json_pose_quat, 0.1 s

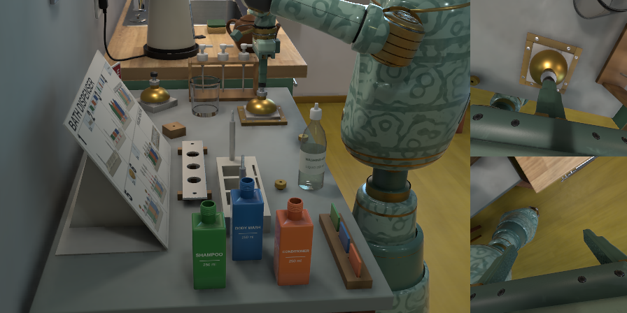R 214 -410 263, 1 0 -100, 0 -100 0, 110. L 387 -45 122, 0 0 -100, 35 -94 0, 0. Base. Camera 106 1564 651, 20 -88 -43, -97 -22 1
{"right": {"position": [0.214, -0.410, 0.263], "rotation": [0.001, 1.000, 0.000, 0.003], "gripper": 0.110}, "left": {"position": [0.387, -0.045, 0.122], "rotation": [0.002, 0.984, 0.176, 0.000], "gripper": 0.000}, "base": [0.000, 0.000, 0.000]}

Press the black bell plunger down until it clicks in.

{"right": {"position": [0.215, -0.410, 0.262]}, "left": {"position": [0.387, -0.045, 0.105], "rotation": [-0.001, 0.984, 0.176, -0.001]}}
